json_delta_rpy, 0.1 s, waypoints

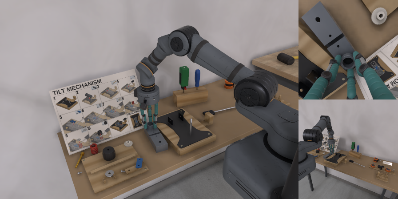R 634 163 53, 0 0 -100, -1 100 0, 36. Base. Camera -222 582 772, 77 -38 -52, -47 -88 -5

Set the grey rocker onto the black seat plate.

{"arm": {"position": {"x": 0.0, "y": 0.0, "z": 20.0}, "rotation": {"roll": 0.0, "pitch": 0.1, "yaw": -0.5}, "grip": 0.20}}
